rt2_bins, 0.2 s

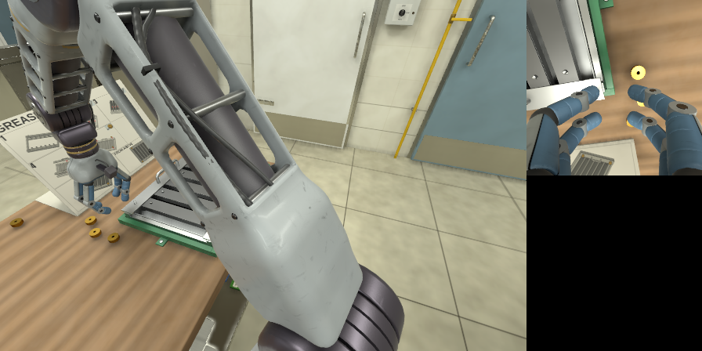R 872 62 100, 0 1 -100, -23 97 1, 32, tips 19 -24 146, 18 24 146, -18 24 146, -18 -24 146. Base. Camera 277 126 535, 53 -58 -62, -74 -67 0

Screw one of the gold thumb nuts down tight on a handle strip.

0 119 152 113 127 128 175 189 128 128 128 128 128 128 128 128 128 128 128 128 128 128 128
